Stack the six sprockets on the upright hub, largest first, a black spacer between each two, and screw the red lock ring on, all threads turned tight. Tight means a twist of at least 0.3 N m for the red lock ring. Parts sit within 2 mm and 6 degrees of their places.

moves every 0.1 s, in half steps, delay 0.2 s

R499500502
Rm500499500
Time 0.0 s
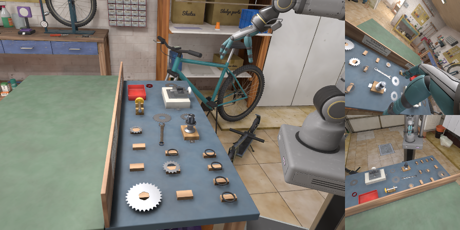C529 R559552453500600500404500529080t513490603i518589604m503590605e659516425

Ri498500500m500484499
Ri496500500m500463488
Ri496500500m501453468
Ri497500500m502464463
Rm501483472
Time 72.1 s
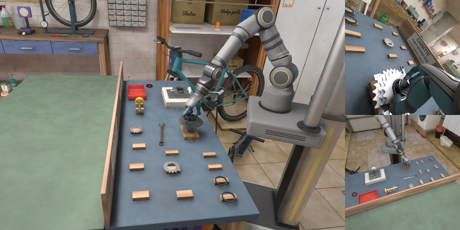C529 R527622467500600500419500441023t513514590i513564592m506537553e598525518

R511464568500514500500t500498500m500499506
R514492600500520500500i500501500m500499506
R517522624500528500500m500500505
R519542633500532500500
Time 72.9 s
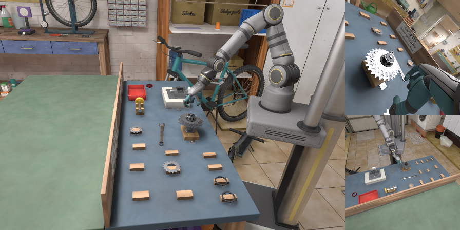C529 R530622493500600500409500459027t513512591i513567592m506536562e608523526

R511582568502520499500
R508568544502512501500
R505544525502506501500
hold
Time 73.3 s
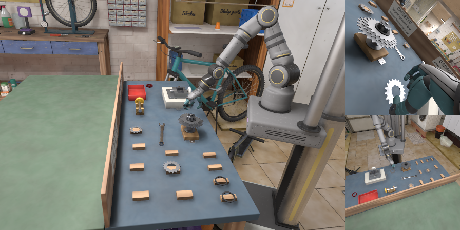C529 R532635507500600500404500472027t513512591i513567592m506537562e602526526

hold
hold
hold
hold
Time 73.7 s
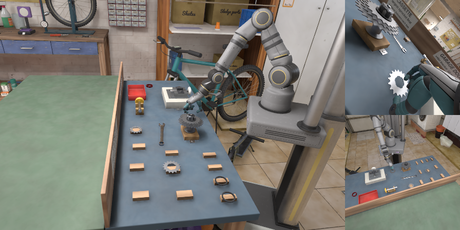C529 R533639509500600500403500474027t513512591i513567592m506537562e600527526

hold
hold
R499500498
hold
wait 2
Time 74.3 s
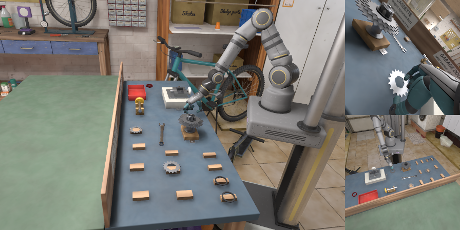C529 R533639508500600500403500474027t513512591i513567592m506537562e600527526

hold
R499504502t500505500i500495500
R499510502
R499514502i500495500
R500516500i501495500
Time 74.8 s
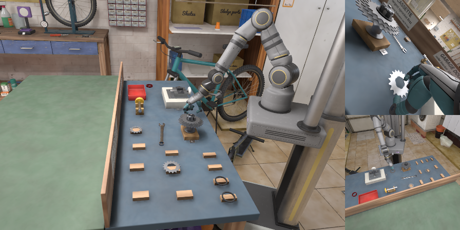C529 R533640508500600500403500474023t513515591i513564592m506537562e599528526

R500514500
R500514500t500501500
R500512500t500500499i500498499
R500512500t500499500i500499500
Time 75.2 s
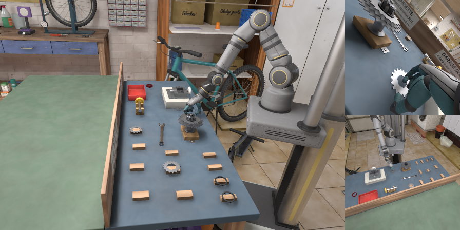C529 R533642508500600500403500474018t513517591i514559592m506537562e598529526

R499510502t501500500i500499500
Rt501504499i501496499m500500499
R500504500t500502500i500501500m500500501
Rt500502500i500499500m500500501
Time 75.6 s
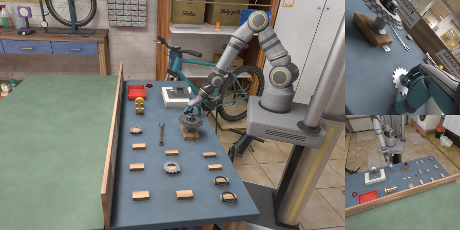C529 R532644508500600500403500474017t514518590i514557591m506537562e596530526

Ri499502501
hold
Ri500502500
hold
Rt500502500i500498500
Rt500505500i500496501
hold
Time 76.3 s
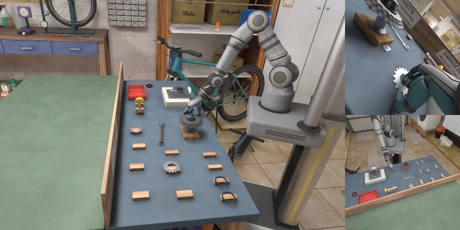C529 R533644508500600500403500474015t514520590i514558591m506537563e596530526

Ri501496500
Rt501502500i501495500
Rt501502500
Rt500502500i500496500
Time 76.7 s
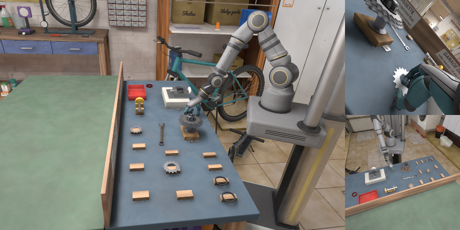C529 R533644508500600500403500474007t514525590i515553591m506537563e596530526

Rt500500499i500499500
Rt500504498i500496498m500500498
Rt501508496i502492496m500500497
Rt501509496
Rt501510496i502490495m500500497
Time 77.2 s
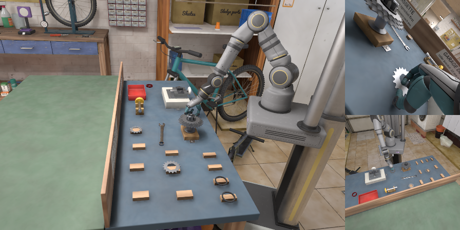C529 R533644508500600500403500474006t514525590i515551591m506537561e596530526

Rm500500497
hold
Rm500500497
hold
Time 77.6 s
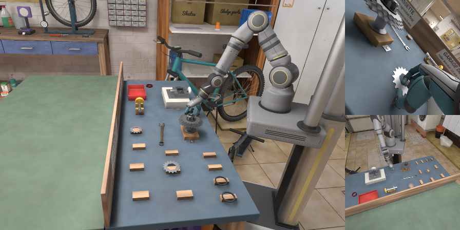C529 R533644508500600500403500474006t515525590i516551591m506537557e596530526

hold
R499488502m500500498
R499474502
R499458498500498500500
R500444494500494500500m500501498
R499426477498486499500
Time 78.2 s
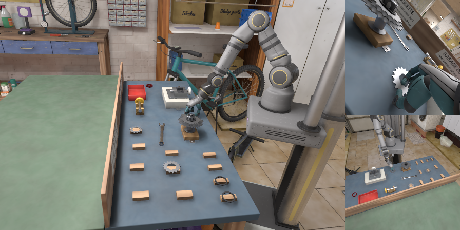C529 R533642508500600500403500474006t515525591i516551592m506537554e598528526

R499412462498476499500
R496404444500466500500
R495404432500460500500
R492408421500456500500
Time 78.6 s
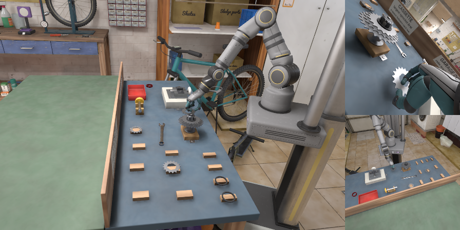C529 R533631504500600500406500466007t515525591i516551592m506538553e608526530

R493416410499454502500
R492428400499454502500e492524533
R492442393499454502500
R493468391500458500500
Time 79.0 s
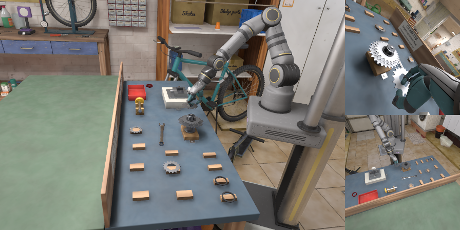C529 R532618492500600500416500446007t515525591i516551592m506538553e611528536

R494492400498464499500
R497516426498474499500
R499528456498484499500
R500526479
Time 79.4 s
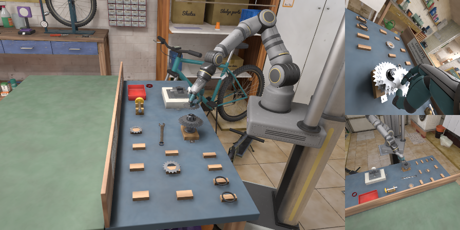C529 R531613476500600500430500429007t515525591i516551592m506538553e604531536

hold
hold
hold
R499500502
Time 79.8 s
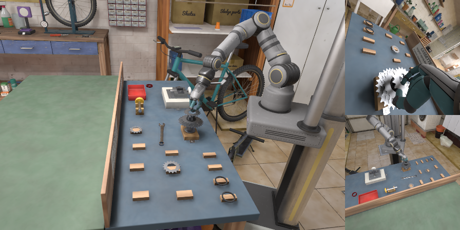C529 R531616472500600500433500426007t515525591i516551592m506538553e601533536

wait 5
R499500504
hold
hold
R499498502
hold
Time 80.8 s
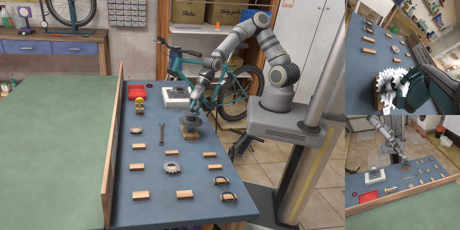C529 R531617472500600500433500426007t515525591i516551592m506538553e601533536

hold
R500506500502502501500
R500512500502506501500
R500514500
R500512500
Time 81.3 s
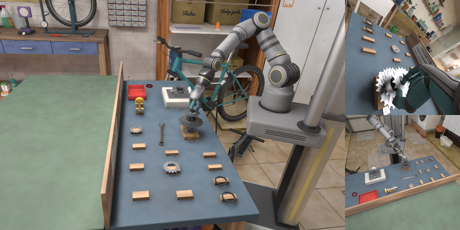C529 R531617472500600501432501426007t515525591i516551592m506538553e600532535

hold
hold
R500502500
hold
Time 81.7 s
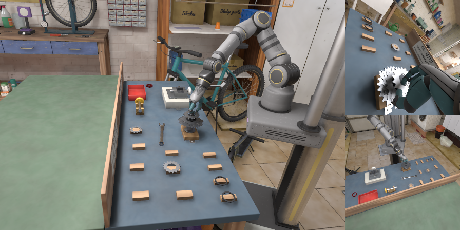C529 R531619472500600501431501427007t515525591i516551592m506538553e600532534

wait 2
Rt500505498i500495498
Rt500500499i500499500
R500500500502500501500t500499500i500501500
R499500502t500498500i500502500
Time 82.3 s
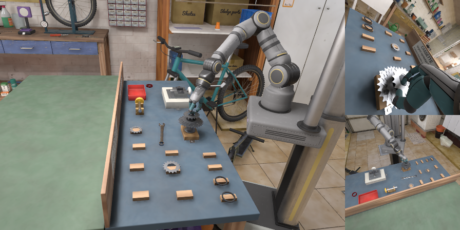C529 R531619472500600501431500427007t515525591i515551592m506538553e600532533

Rt500497500i500503500
Rt500497500i500504500
Rt499492501i499512500m500499504
Rt497489501i497519499m500498506
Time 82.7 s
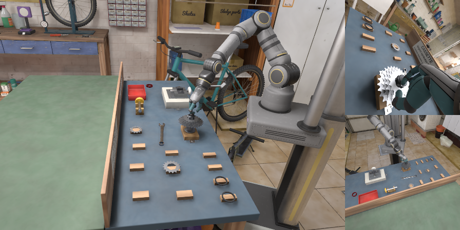C529 R531619472499600501431501427010t515522590i515552591m506538553e600531533

Rt498490500i497521499m500498506
Ri496519499m500500505
Ri496519500m500501504
Ri497519501
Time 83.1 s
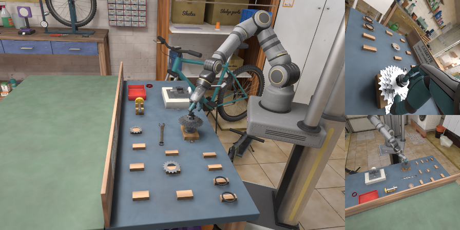C529 R532619473500600502431501427024t512512591i514561589m506536559e600531533

Ri497519502
Ri496520502
Ri496521502
R489494495i496522502
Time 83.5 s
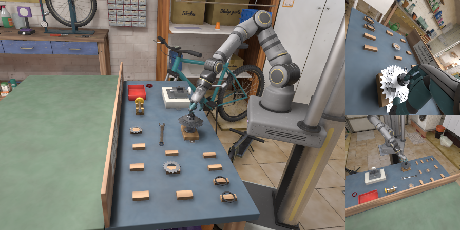C529 R532619473500600502431501427027t512510591i514563589m506537562e601531533

R488492492i496523501
R488488492i496524501m500500501
R487482488i496524500
R490470478i496525500
